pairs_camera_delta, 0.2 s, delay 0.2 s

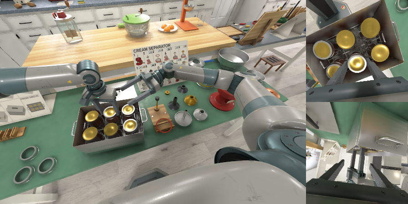R -135 -33 588, -85 52 -8, 47 70 -54, 100. L -229 54 616, 0 61 79, -100 -4 3, 73. Base. Camera 657, 0 -61 -79

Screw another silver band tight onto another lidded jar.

R: position x=+0 y=+0 z=+0 | L: position x=+0 y=+1 z=+2 rotation rx=-0.1 ry=+15.2 rz=+19.6 grip=-10 | base forward=+0 left=+0 turn_left=+0.0
